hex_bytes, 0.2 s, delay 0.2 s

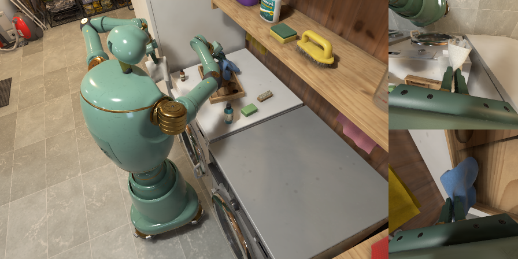R 77 864 1238, 62 72 32, -72 68 -16, 7. L -297 795 1175, 17 99 3, -22 0 98, 8. Base. Camera 1831, -8 77 64, 99 10 0

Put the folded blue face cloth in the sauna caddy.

7FF96E7FC7647FB81DF69800800800800800800F52800800800
